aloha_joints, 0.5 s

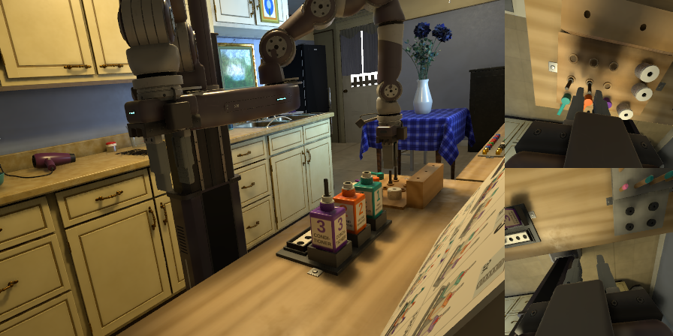R joints 40 19 23 122 0 16 -41, 285 -373 229, -1 1 -100, 1 -100 -1, 30. L joints 34 56 14 113 -4 -2 -29, 324 365 78, 0 0 -100, 2 -100 0, 20. Torso joints 877. Base. Camera 715 -634 347, -69 69 -23, 72 68 -11
[0.593, 0.971, 0.242, 1.970, -0.063, -0.043, -0.512, 0.22, 0.690, 0.336, 0.405, 2.127, 0.003, 0.281, -0.708, 0.32, 0.877, 0.000, 0.000, 0.000]

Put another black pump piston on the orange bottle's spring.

[0.582, 1.051, 0.267, 1.904, 0.048, -0.088, -0.612, 0.22, 0.690, 0.336, 0.405, 2.127, 0.003, 0.281, -0.708, 0.32, 0.877, 0.000, 0.000, 0.000]
